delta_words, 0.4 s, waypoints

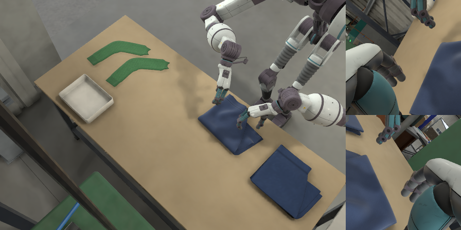R 205 1529 962, -29 94 -19, -15 -24 -96, 78, tips 22 8 153, 30 107 155, 6 105 155. L 355 1528 781, -23 94 -26, 97 25 2, 79, tips 21 -8 153, 30 -107 155, 6 -107 154. Base. Camera 1677, -2 88 48, 100 2 0

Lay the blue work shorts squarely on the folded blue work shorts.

R left 23 down 19 near 35 tipaway 4 cw 11 tipright 9 close 12t500506500i500494500m500494500 L left 31 down 19 near 27 tipaway 8 ccw 11 tipright 6 close 12t500493500i500507500m500506500 B500500500
